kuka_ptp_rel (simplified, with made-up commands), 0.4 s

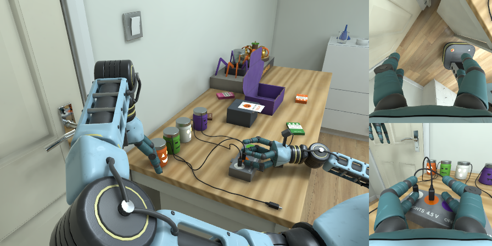R joints 45 34 -54 102 -62 23 -151, 523 62 69, 31 95 3, 95 -31 1, 46, tips 18 -32 131, 19 30 131, -19 31 131, -19 -33 131. L joints 11 125 5 96 -53 102 -82, 363 439 192, 0 0 -100, 0 -100 0, 112, tips 19 66 131, 19 -66 131, -19 -66 131, -19 66 131. Torso joints 484. Base. Camera -151 411 576, 86 -18 -47, -21 -98 -2

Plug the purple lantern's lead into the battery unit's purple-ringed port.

R: PTP_REL {A1 11.55, A2 7.07, A3 -1.30, A4 -0.94, A5 1.85, A6 14.08, A7 11.14}
R: GRIP(48.1)
R: SET_middle({middle_x 0.0, middle_y -6.9, middle_z 1.4})
R: SET_ring({ring_x 0.0, ring_y 3.9, ring_z 0.3})
L: PTP_REL {A1 0.10, A2 -0.08, A3 -0.09, A4 0.01, A5 -0.06, A6 0.01, A7 -0.04}
